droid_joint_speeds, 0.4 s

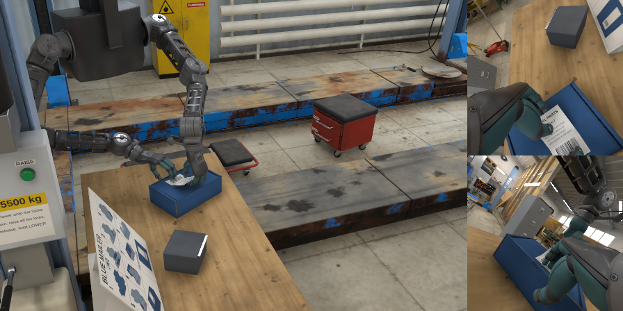R joints 32 41 -78 107 -26 -36 79, 481 -28 892, 41 25 -88, 76 45 48, 52, tips 15 14 125, 21 80 125, 4 81 125, -13 80 122. L joints 68 0 -80 42 64 -79 50, 599 -7 935, -54 -4 -84, -83 -10 54, 16, tips 15 -32 124, 21 -63 125, 4 -63 125, -13 -63 122. Torso joints 467. Base. Camera 1798 -811 1879, -65 56 -51, 65 76 1

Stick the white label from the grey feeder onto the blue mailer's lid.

[0.00, 0.00, 0.00, 0.00, 0.00, 0.00, 0.00, 0.48, 0.000, 0.000, 0.000, 0.000, 0.000, 0.000, 0.002, -0.003, 0.000, 0.000, 0.000, 0.000, 0.00, 0.01, 0.00, 0.02, 0.00, 0.00, 0.01, 0.77, 0.000, 0.007, 0.000, 0.000, -0.007, 0.001, -0.001, 0.000, 0.000, 0.000, -0.007, 0.000, 0.000, 0.000, 0.000, 0.000]
